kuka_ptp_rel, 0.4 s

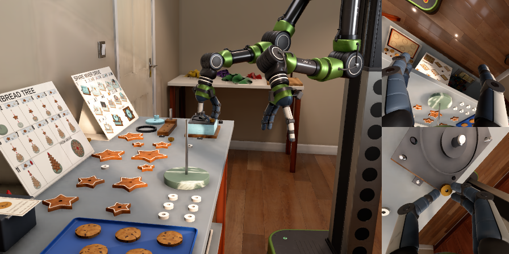R joints -31 29 55 4 -62 169, 552 66 939, -23 -20 -95, -72 -62 31, 21, tips 0 -19 145, 12 19 146, -12 18 147. L joints 30 -9 109 -40 -94 -102, 336 447 983, 0 0 -100, -39 92 0, 126, tips 0 75 145, 12 -74 147, -12 -74 147. Torso joints 816. Base. Camera 575 1664 1302, 4 -97 -25, -100 -4 1

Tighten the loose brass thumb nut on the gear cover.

R: PTP_REL {A1 -0.51, A2 -0.61, A3 0.98, A4 12.67, A5 -8.68, A6 -40.96}
R: GRIP(20.7)
L: PTP_REL {A1 0.06, A2 -0.05, A3 0.06, A4 0.02, A5 0.03, A6 -0.04}
